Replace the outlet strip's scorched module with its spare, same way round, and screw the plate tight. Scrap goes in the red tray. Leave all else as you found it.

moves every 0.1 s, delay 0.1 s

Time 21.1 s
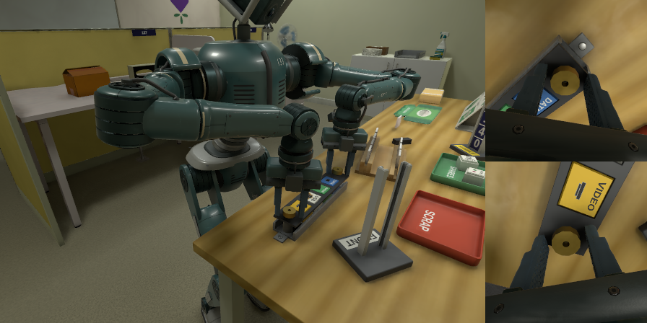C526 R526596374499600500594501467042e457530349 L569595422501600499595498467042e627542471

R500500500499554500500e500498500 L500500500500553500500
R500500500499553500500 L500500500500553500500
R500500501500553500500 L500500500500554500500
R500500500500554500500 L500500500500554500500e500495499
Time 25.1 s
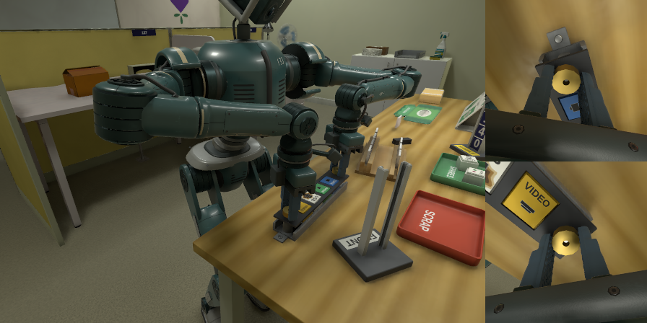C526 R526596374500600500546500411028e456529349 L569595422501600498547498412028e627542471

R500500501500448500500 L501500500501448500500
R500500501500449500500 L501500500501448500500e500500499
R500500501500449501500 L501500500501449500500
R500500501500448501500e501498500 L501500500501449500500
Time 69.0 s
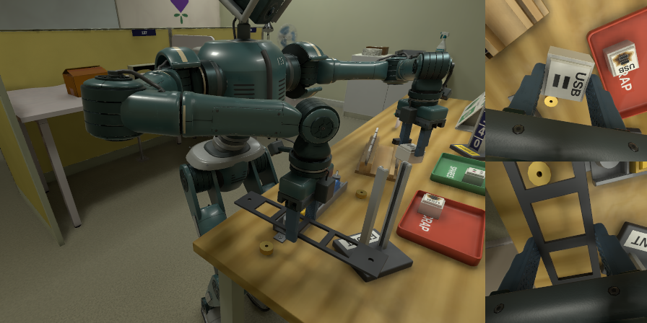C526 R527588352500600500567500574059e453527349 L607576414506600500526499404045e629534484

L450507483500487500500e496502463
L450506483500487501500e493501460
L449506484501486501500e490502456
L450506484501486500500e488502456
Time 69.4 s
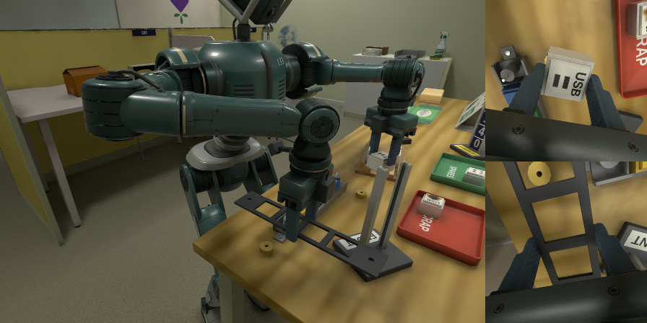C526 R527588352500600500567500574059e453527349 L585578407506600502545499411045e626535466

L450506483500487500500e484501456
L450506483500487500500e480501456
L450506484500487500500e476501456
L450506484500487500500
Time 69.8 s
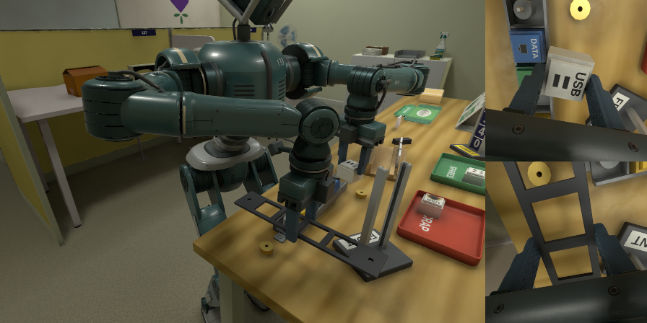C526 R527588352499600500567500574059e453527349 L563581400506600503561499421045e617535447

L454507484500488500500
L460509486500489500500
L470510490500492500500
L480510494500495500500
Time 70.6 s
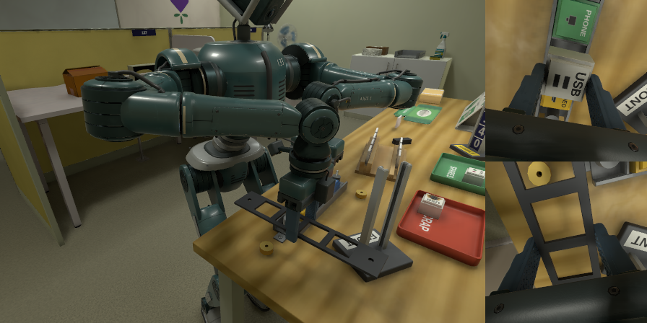C526 R527588352500600500567500574059e453527349 L543588393506600504575498433045e604538431

hold
hold
L500502500
L500504500
L500508501
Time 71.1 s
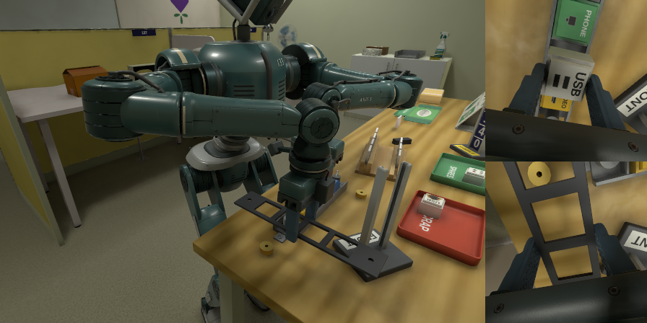C526 R527588352500600500567500574059e453527349 L543589393506600504574499433045e604539431

L500511501
L500513500
L500513500
L500512500
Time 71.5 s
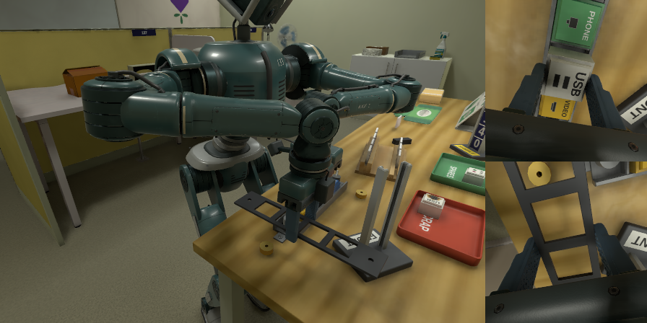C526 R527588352500600500567500574059e453527349 L543594393506600504574498433045e604542431

L500511500
L500510500
L500510500
L500512501
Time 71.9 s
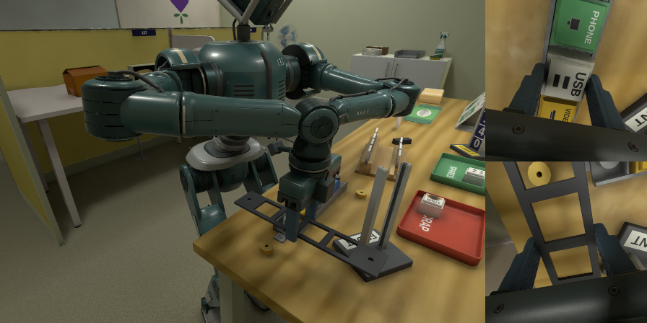C526 R527588352500600500567500574059e453527349 L543598393506600504574498433045e604544431

L500513501
L500512501
L500509500
hold
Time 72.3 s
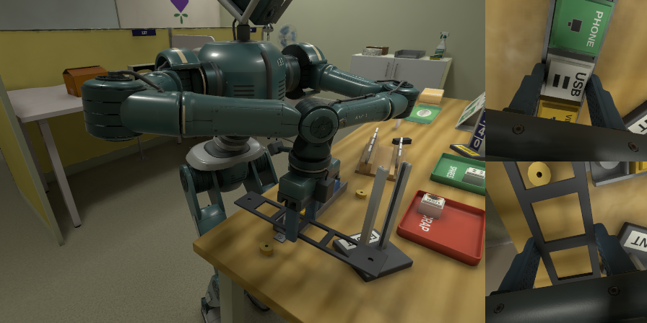C526 R527588352500600500567500574059e453527349 L543600393506600504574498433045e603545431

hold
L500510501
hold
L500506501
L500501501499500501513
hold
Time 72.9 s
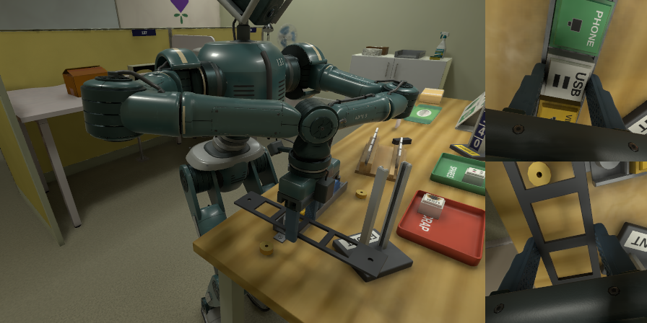C526 R527589352500600500567500574059e453528349 L543600393507600504574498433052e603545431

L500499500
hold
L500498499
L500494499
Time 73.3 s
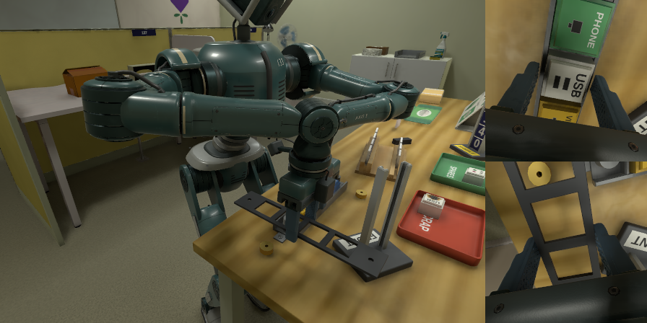C526 R527588352500600500567500574059e453527349 L543600393506600504574498433058e604545432

L501487501
L504480505e505487503
L510477511500500500486e511486509
R501500502500502500500 L518477520500500501500e518487518
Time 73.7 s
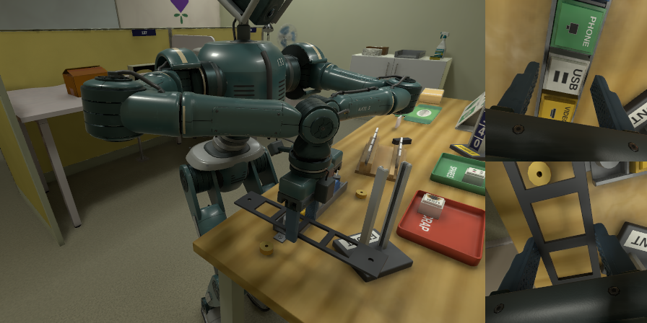C526 R527588352500600501567500574059e453527349 L545592395506600503574498433056e606541433

R503501505500505500500 L525481528500500501500
R506501514500512500500 L530487535499500501500
R509501523500521500500 L534492539499500501500
R514501533499531500500 L535494541499500501500
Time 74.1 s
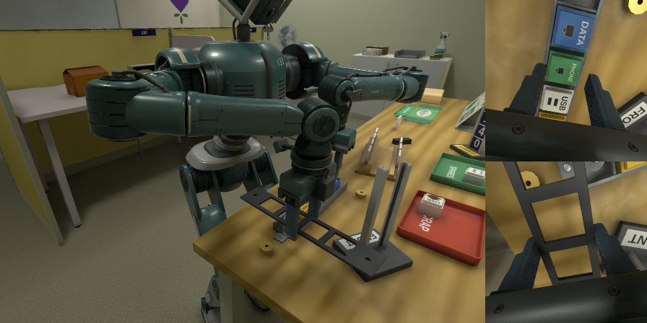C526 R529589358500600500580500561059e456527349 L558586410504600502574498433044e619538450

R518501541500539500500 L536494541499500501500
R519501545500544500500e529494503 L536494541499500501500
R519502547500545500500e532492505 L535494540499499501500
R519502547500546500500 L531494536
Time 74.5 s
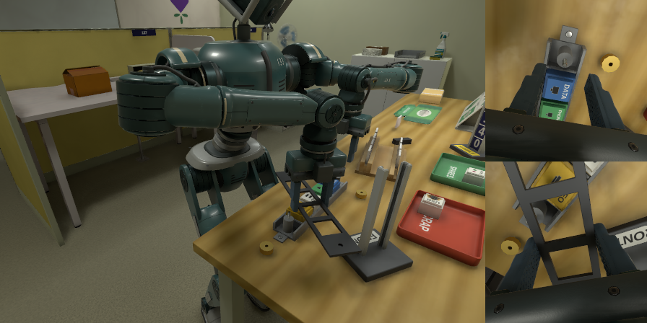C526 R538589377499600500600501503059e469525350 L573583427502600499575498434044e628537478

R519503546500545500500 L526495531500500501500
R517504541500541499500 L519497522
R515505535501535499500 L512498514500500500500
R510507525501525499500 L506499506
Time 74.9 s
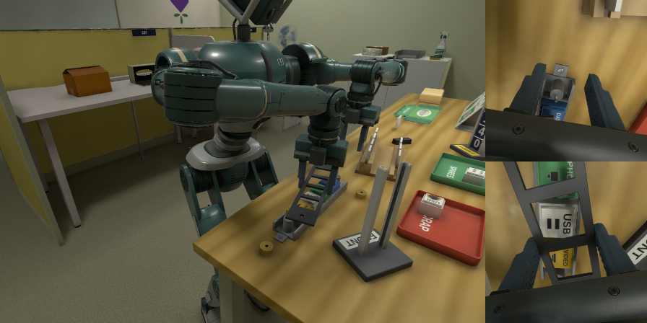C526 R545591395499600500584501445059e484524355 L582582438501600499575498434044e629536497

R506508515500516500500
R503507507500508500500
R501505502
hold
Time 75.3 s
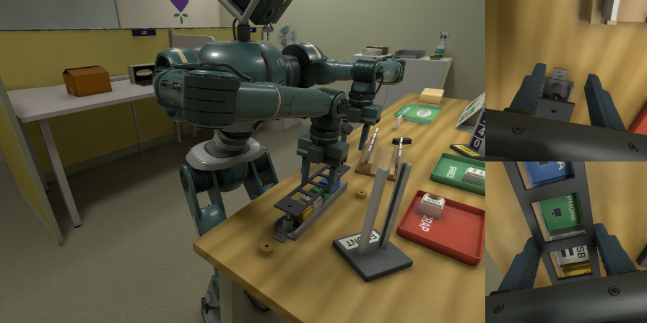C526 R547594399499600500574501433059e487526356 L583582438501600499575498434044e629536497

hold
hold
R500501500
R500503499
R500506500
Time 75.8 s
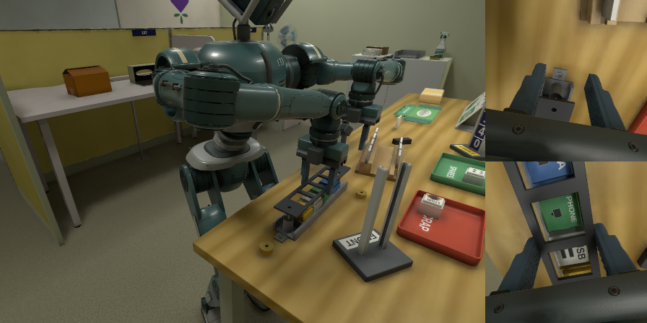C526 R547595399499600500575501433059e487526356 L583582438501600499575498434044e629536497

R500507500
R500507500
R500508499
R500508500
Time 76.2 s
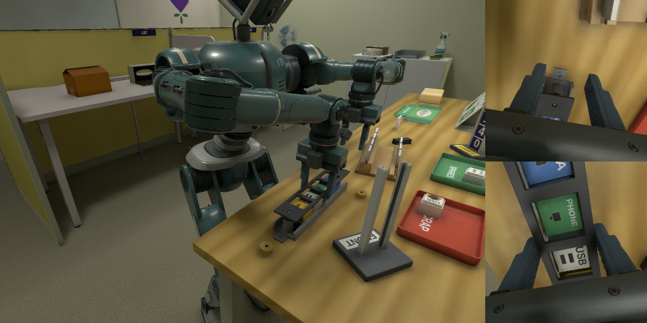C526 R547598399499600500574501433059e488528356 L583582438501600499575498434044e629536497

R500508500
R500506500
R500504500
R500502500
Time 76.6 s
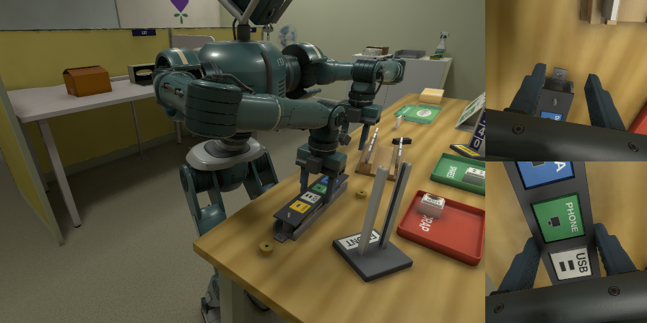C526 R547600399499600500574501433059e488529356 L583581438502600499575498434044e629536497

hold
hold
R500502500500500500516
hold
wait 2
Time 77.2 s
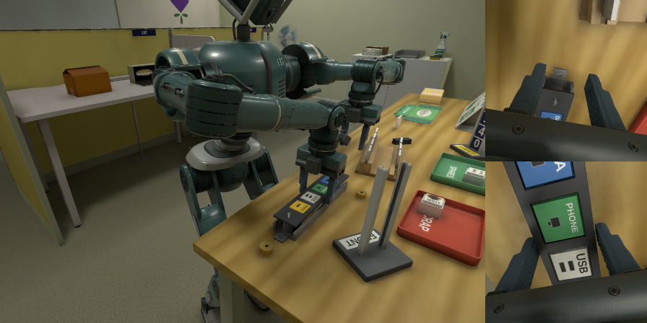C526 R547601399499600500574501433072e488530356 L583582438501600499575498434044e629536497

hold
hold
R500497500
R500491500
R498485497500496500500
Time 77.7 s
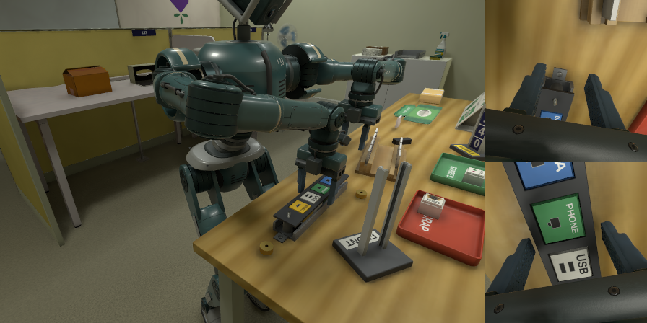C526 R547600399499600500574501433075e488529356 L583582438501600499575498434044e629536497

R494481493500491500500
R487481486500482500469e481486494 L500500499500498500500
R480484478500471500500 L500501497500493500500
R475491471500462501500 L500502492500484500500
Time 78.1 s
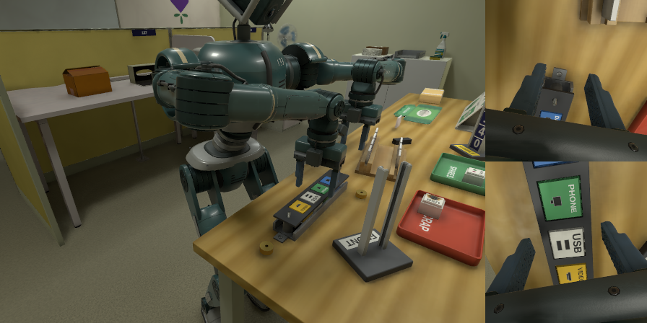C526 R543592394500600500587500450067e480524353 L583582438501600499577498436044e629536497

R471497466501455501500 L500504487500473500500e502497488
R469500464501451501500 L501505483500463500500e501499484
R468501463500450500500 L501506480500456500500e501502481
R468501463500451500500 L501507479500451500500
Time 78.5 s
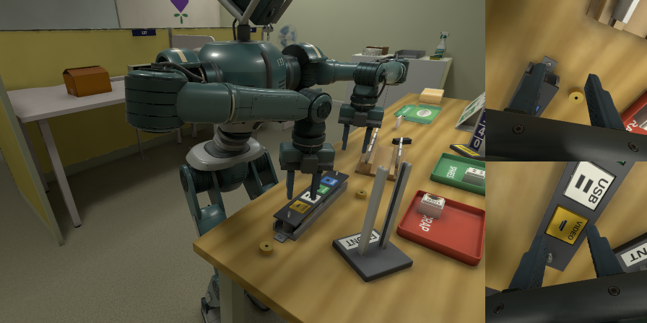C526 R530591380499600501599501515044e460525349 L583583432502600499597498476044e629536490

R468501463500451500500 L501507478500450500500
R470503466500452500500 L501507478500450500500
R474507471499455501500 L501507478500449500500
R481512477499461501500 L501508478500449500500
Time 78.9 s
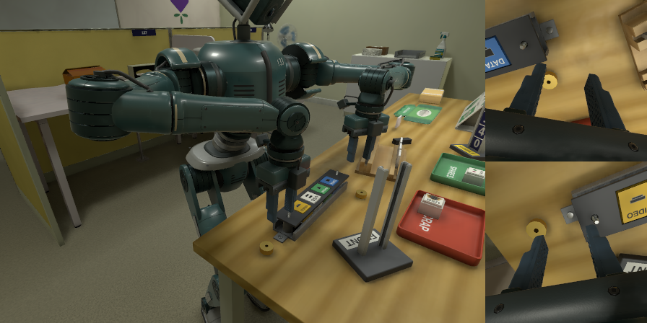C526 R517592364500600501564499576044e442528350 L583586422502600499587499549044e629538481

R488516486500469500500e488505502 L501508478500450500500e498501481
R494516493500478500500 L501509479500451500500
R498512497500487500500 L500512482499454500500
R500508500500494500500 L500516487499459500500
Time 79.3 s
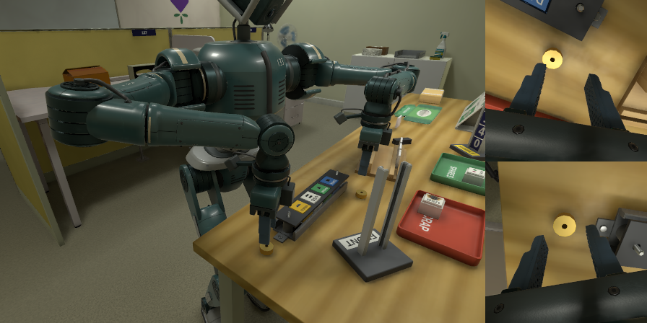C526 R512598359500600500528500596044e439531351 L584590413501600500531500595044e628540473

R500503500 L501518492500467500500
L500517496500476500500
L500513499500485500500
L500508500500492500500
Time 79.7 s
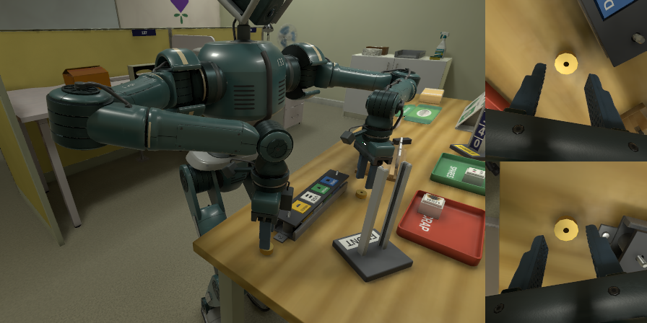C526 R512600359500600500525500597044e439531351 L584597410501600500487501599044e627544471

hold
hold
L500500500
hold
R500501500 L500502500
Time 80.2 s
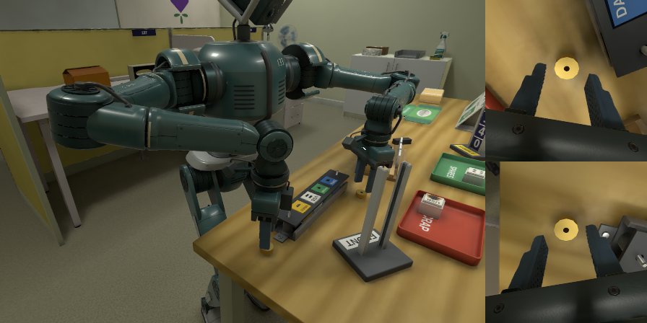C526 R512599359500600500525500597044e439531351 L584599410501600500483501598044e627545472

R500504500500499500500 L500504500500501500500
R500508500 L500507500500502500500
R500512500 L500512500500503500500
R500514500 L500514501
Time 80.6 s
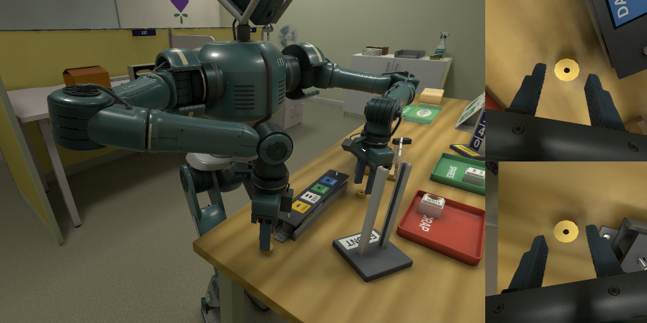C526 R512602359500600500524500597044e439533350 L584601410501600500485501599044e627546472

R500513500 L500513501500501500500
R500510501 L500510500499501500500
R500507500 L500506500
L500503500
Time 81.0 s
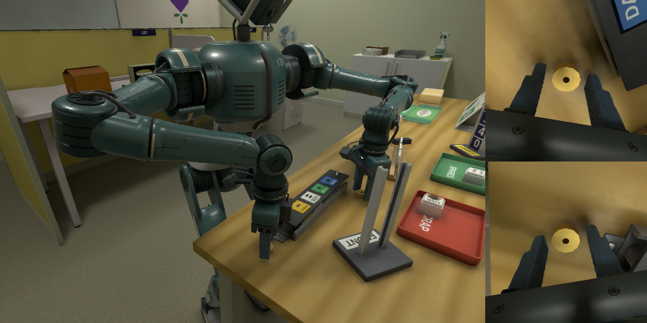C526 R512607359500600500524500597044e440535350 L584606410501600499487501599044e626548472

R500501500
hold
R500500500500500500460 L500500500500500500460
R500500500500500500460 L500500500500500500460
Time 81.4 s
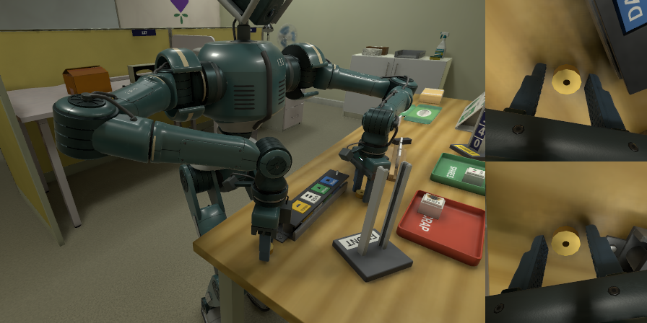C526 R512608359500600500525500597044e440535350 L584607410501600499487501599044e626548472

R500500500500500500460 L500500500500500500460
L500500500500500500464
hold
hold
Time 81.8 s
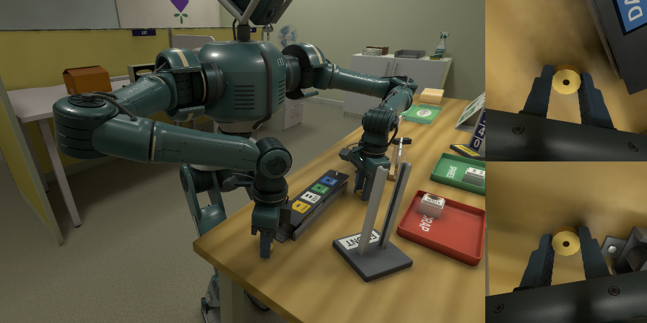C526 R512608359500600500524500597028e440535350 L584607410501600499487501599028e626548472

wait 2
R500492500 L500493500
R500483500 L500484500e501488498
R501471501500499501500 L500471500e502484499
R503463503500498501500 L498463502500499500500
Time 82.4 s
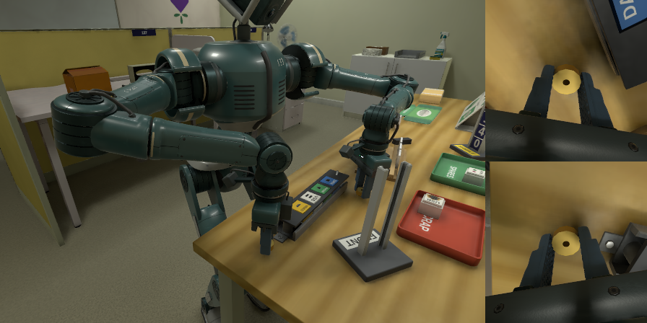C526 R512603359500600500524500597028e439532350 L584602410501600499487501599028e627544472

R509466510500493500500 L491466508501496500500
R515475518500488500500 L484474514501494500500
R521487525500483500500 L477485519500491500500
R525495528500480500500 L473494523500489500500
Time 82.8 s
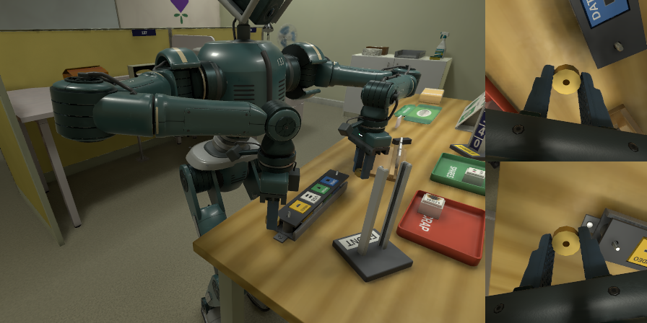C526 R517590364499600500511500599028e446527350 L579589414501600499480501598028e627540472

R522501525500483500500e529497498 L476501521501490500500
R517504518500487500500e522498499 L482505516501493500500
R509506510501493500500e513501500 L490506509
R503506504 L496505503500499501500
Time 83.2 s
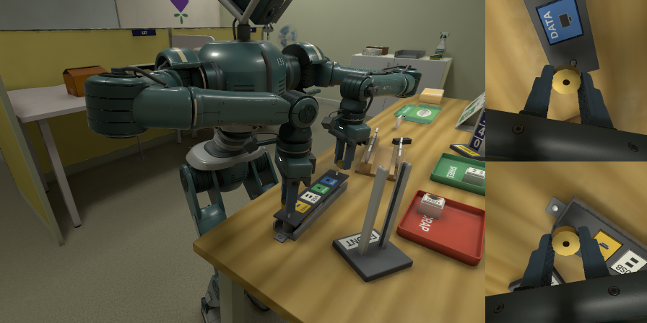C526 R525590374499600500488500599028e456526349 L570590422502600499468501595028e627541470

R501503501500500499500
hold
hold
hold
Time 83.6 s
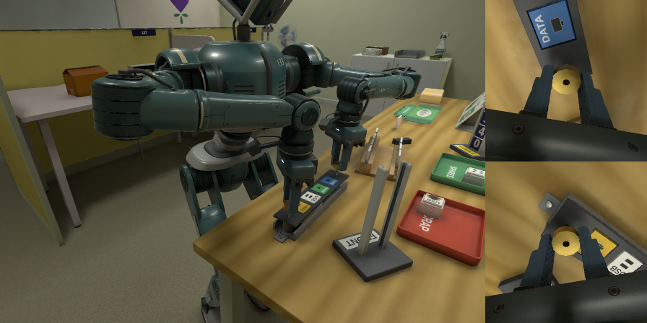C526 R526591374500600500487500599028e456527349 L569591422501600499467501594028e627542471

R499501500 L500501500
R499503500 L500503500
R500505500 L500505500
R500506500 L500506500
R500506500 L500506500
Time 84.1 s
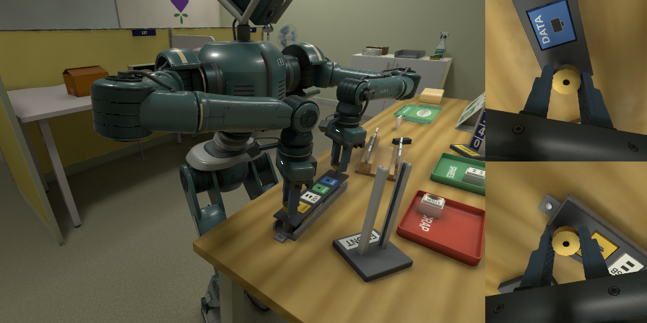C526 R526593374500600500487500599028e456528349 L569592422501600499467501594028e627543471

R500506500 L500507500
R500505500 L500506500
R500504500 L500504500
hold
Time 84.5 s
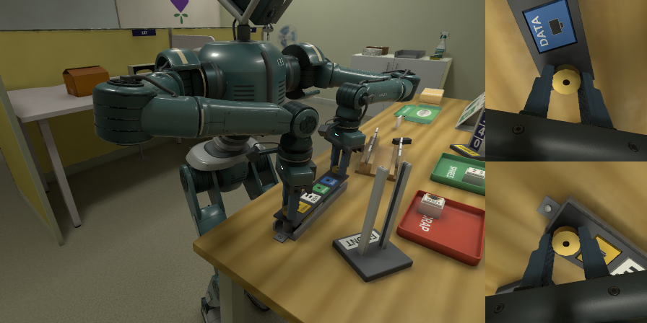C526 R526595374500600500487500599028e456529349 L569595422501600499467501594028e627544471

hold
R501503500500516500500 L500502500500516500500e500495499
R501503500500534500500 L500502500500534500500
R500503500500545500500 L500502500500545500500
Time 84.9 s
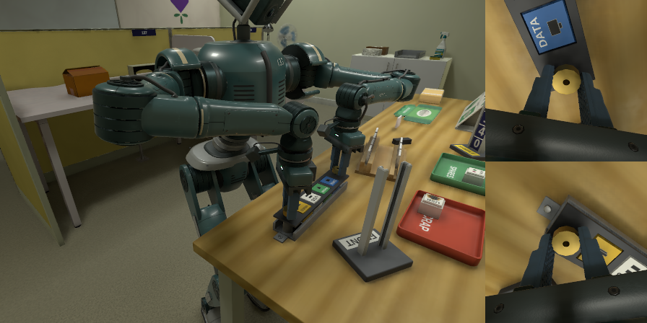C526 R526595374500600500504500600028e456529349 L569595422501600500483501599028e627542471

R500503500500550500500 L500502500499551500500
R500503500500553500500e500498500 L500502500499554500500
R500503500500554500500 L500502500500554500500
R500503500500554500500 L500502500500554500500
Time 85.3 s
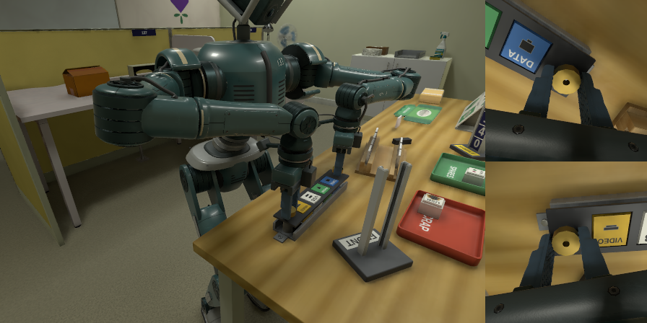C526 R526595374500600500570500571028e457528349 L569595422502600499555500584028e627542470

R500503499500554500500 L500501500500554500500e500497500
R500503500500554500500 L500502500500554500500
R500503500500554500500 L500502500500554501500
R500503500500554500500 L500502500500553501500e501495501
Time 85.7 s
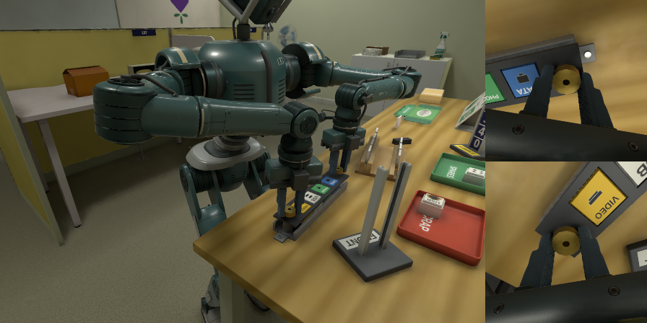C526 R526595374500600500600500499028e457529349 L569595422502600499598498519028e627541470

R500503500500554500500e499497500 L500502500500553500500
R499503500500554500500 L500501500500554500500
R499503500500554500500 L500501500500554501500
R499503500500554500500 L500501500500553500500
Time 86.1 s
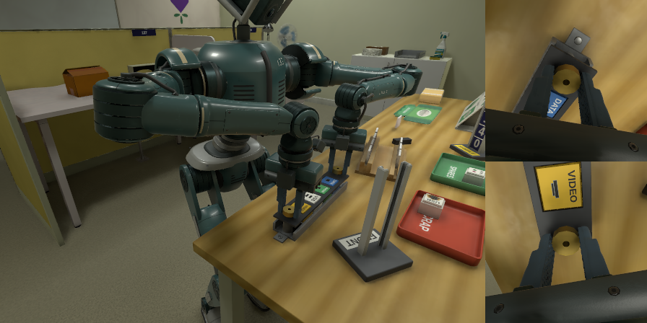C526 R526595374500600501569501428028e456528349 L569595422502600499582498442028e627539470

R499503500500554500500 L500501500500553500500
R500503500500554500500 L500501500500553501500
R500503500500554500500e500497500 L500501500500553501500
R500503500500554500500 L501501500500554500500
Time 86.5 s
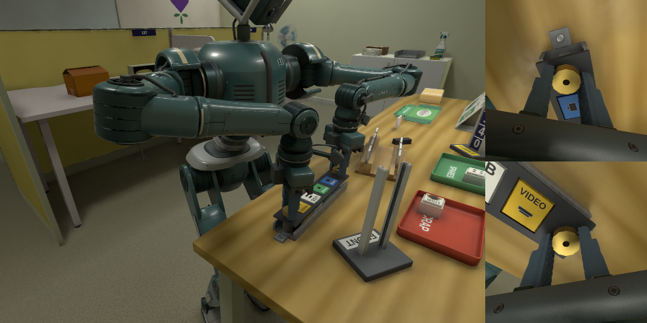C526 R526595374500600501496501400028e456528349 L569595422501600499516499401028e627539470

R500503501500554500500 L501501500500554500500e500496500
R500503501500554500500 L501501500500553500500
R500503501500554500500 L501501500500553500500
R500503501500554500500 L501501500500553500500
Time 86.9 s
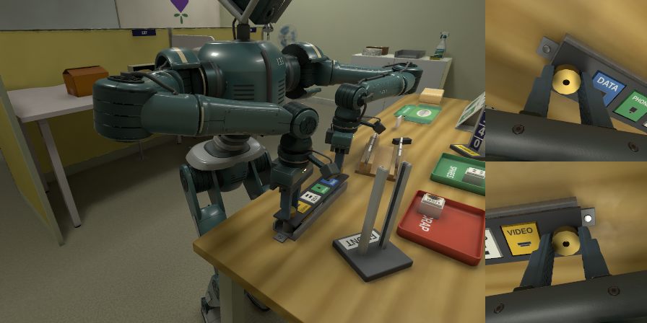C526 R526595374500600500426500433028e456528349 L569595423501600499440500420028e627538470

R500503501500554500500 L501501500500553500500e501496501
R500503501500554500500 L500501500500553500500
R500503500500553500500e503498501 L500501500500552500500
R500503500500548500500 L500501500500548501500
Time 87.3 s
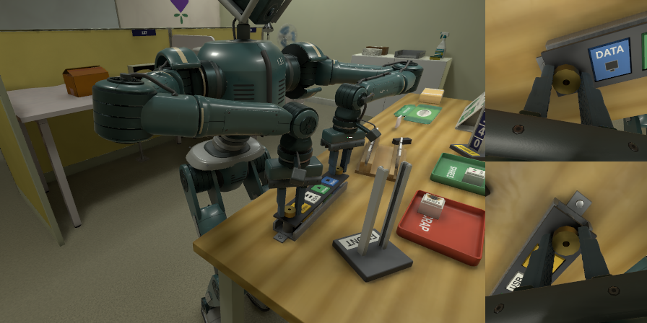C526 R526595374500600500400500507028e456527349 L569595423502600499401501486028e627537470

R500503500500540500500 L500501500500541500500
R500503500500524500500 L500501500500524500500
R500503500500509500500
hold
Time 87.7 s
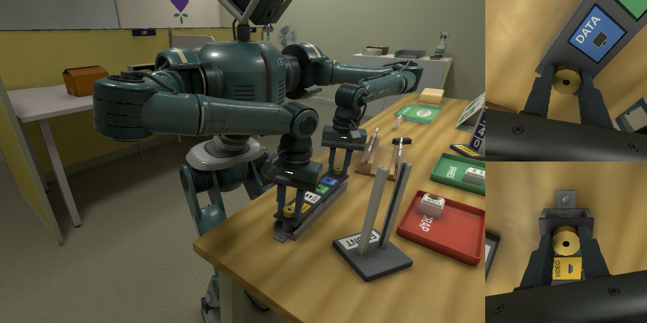C526 R526595374500600500414500551028e456527349 L569595423502600499406502534028e627537470

hold
R500503500500500500514 L500502500500500500514
hold
hold
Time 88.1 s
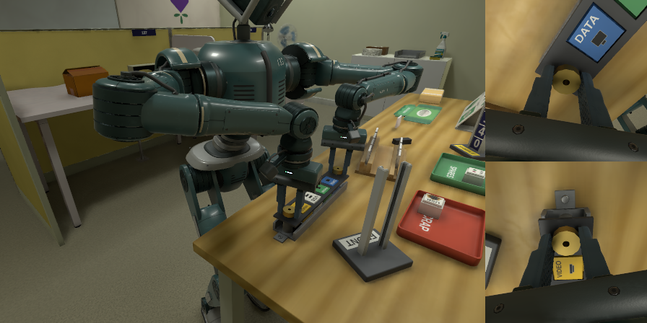C526 R526596374500600500414500552037e457528349 L569595423502600499406502534034e627537470

hold
R500500501500495500500 L500499500500494500500
R500500500500485500500 L500499500500484500500e501497501
R500500500500471500500 L500500500500472500500
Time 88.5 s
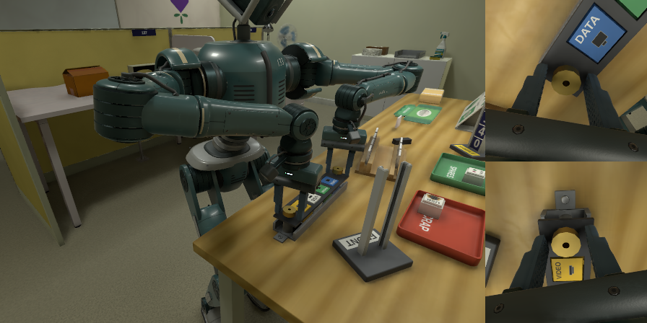C526 R526596375500600500412500547042e457528349 L569595423501600499404502527042e627537470

R500500500500459500500 L500500500500459500500
R500500500500452500500 L500500499500452500500
R500499499500450500500e502498501 L500500499500450500500
R500499500500450500500 L500500500500449500500e500499500
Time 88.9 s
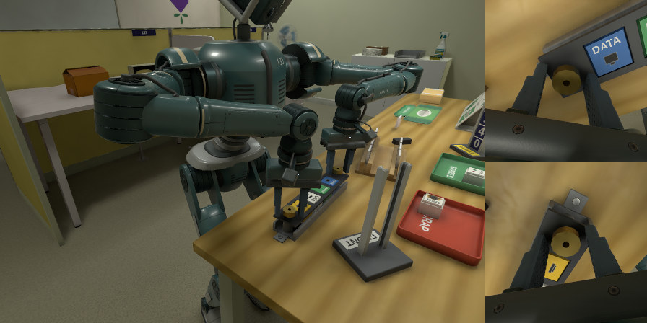C526 R526596375500600501401500486042e457528349 L569595422501600499406501466042e627538470

R500499500500449500500 L500500500500449500500
R500500500500449500500 L500500500500450500500
R500501500500450500500 L500500500500450500500
R500500500500450500500 L500500500500449500500
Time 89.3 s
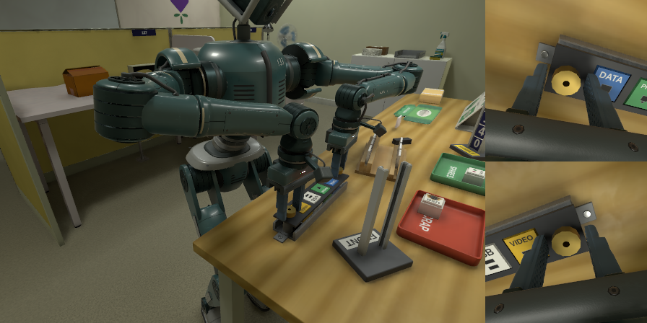C526 R526596374500600500438500422042e457528349 L569595422501600499455499411042e627538471

R500499500500449500500 L500500500501449500500
R500500500500449500500e501498500 L500500500501449500500e501501500
R500500500500449500500 L500500500500450500500
R500500500500449500500 L500500500500450500500
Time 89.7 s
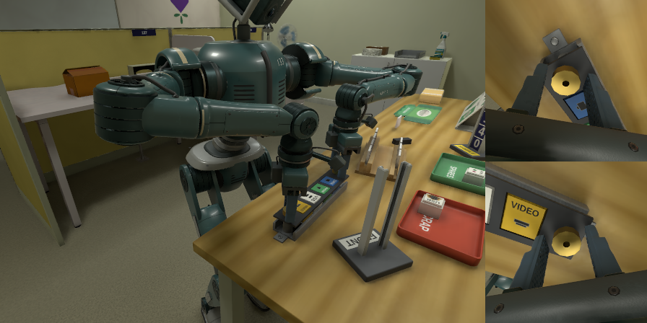C526 R526596374500600500509500400042e457528349 L569595422501600499529499404042e627539471

R500500500500450500500 L500500500500449500500e500500500
R500500500500450500500 L500500500500449500500
R500499500500449500500 L500500500500449500500
R500500500500449501500e501497500 L500500500500449500500
